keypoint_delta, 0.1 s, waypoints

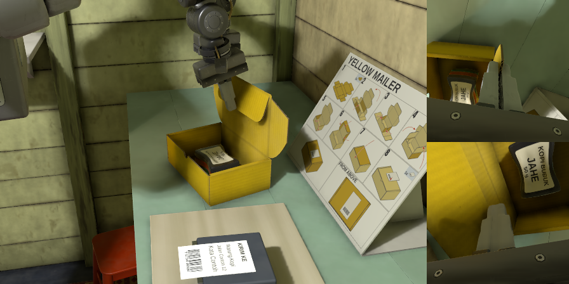R 35 398 1008, 24 97 8, -91 26 -32, 0. L 4 383 1154, -1 100 0, 94 1 34, 2. Base. Camera 571, -1 44 90, 100 1 0

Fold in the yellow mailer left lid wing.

R501501501500501499500501499 L499500499497499500506499503 B500500499
